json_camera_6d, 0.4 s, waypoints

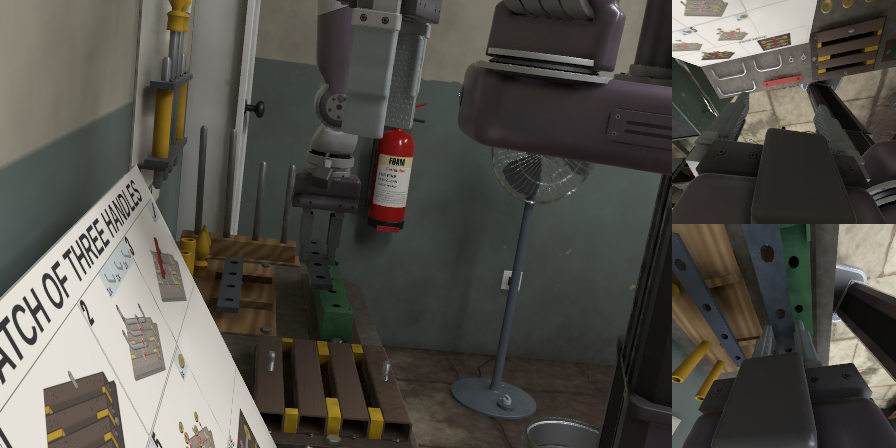R -28 45 1159, -14 96 22, 99 11 12, 30. L 34 -82 589, -14 96 23, 29 -18 94, 94. Camera 386, 13 -97 -23
{"right": {"position": [-0.028, 0.045, 1.159], "rotation": [-0.089, -0.238, 0.967, 0.987, 0.111, 0.118], "gripper": 0.030}, "left": {"position": [0.034, -0.082, 0.589], "rotation": [-0.948, -0.192, 0.252, 0.287, -0.180, 0.941], "gripper": 0.094}}

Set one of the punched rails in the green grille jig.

{"right": {"position": [-0.003, 0.062, 1.153], "rotation": [-0.090, -0.236, 0.968, 0.987, 0.105, 0.118], "gripper": 0.000}, "left": {"position": [0.035, -0.082, 0.588], "rotation": [-0.948, -0.193, 0.252, 0.287, -0.180, 0.941], "gripper": 0.094}}
